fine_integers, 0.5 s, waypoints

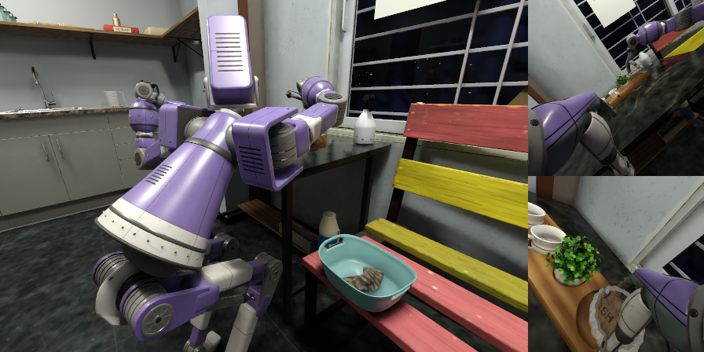R 731 51 374, 0 2 -100, 98 22 1, 96, tips 15 -14 122, 21 107 124, 4 104 126, -13 102 122. L 319 465 419, 31 -15 -94, -85 40 -34, 88, tips 15 5 125, 21 -98 126, 4 -98 125, -12 -99 122. Base. Camera -341 -548 551, 72 61 -33, 63 -77 -3
73092,5066,37389,-19595,-24458,-209,9600,1462,-1433,12210,2096,10651,12391,372,10368,12575,-1251,10240,12157,31868,46468,41853,-15711,24648,-4395,8843,1478,519,12457,2061,-9841,12555,425,-9806,12539,-1237,-9898,12177,0,0,0

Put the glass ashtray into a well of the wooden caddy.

73470,6247,36902,-19310,-24794,-323,8894,1361,2387,12622,1988,8521,12861,445,9205,12656,-1154,9603,12304,31910,46472,41853,-15690,24655,-4409,8914,1491,520,12457,2056,-9840,12557,430,-9889,12532,-1233,-9913,12175,-10,-37,1
